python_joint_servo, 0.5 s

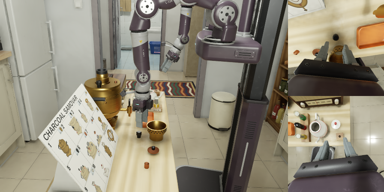R joints 31 5 96 76 126 29 3, 343 -258 185, 47 17 -87, 35 -94 0, 46. L joints 17 62 35 88 4 -5 148, 349 280 82, -1 0 -100, -18 -98 0, 46. Torso joints 854. Base. Camera 122 1208 608, 21 -90 -38, -97 -24 2
right.servo_j([0.546, 0.094, 1.681, 1.333, 2.198, 0.501, 0.050])
right.gripper.move(0.046)
left.servo_j([0.303, 1.075, 0.615, 1.542, 0.069, -0.083, 2.589])
left.gripper.move(0.046)
torso.move(0.854)
base.move(0.000, 0.000, 0.000)

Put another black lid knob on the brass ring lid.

left.servo_j([0.305, 1.110, 0.628, 1.499, 0.036, -0.092, 2.678])
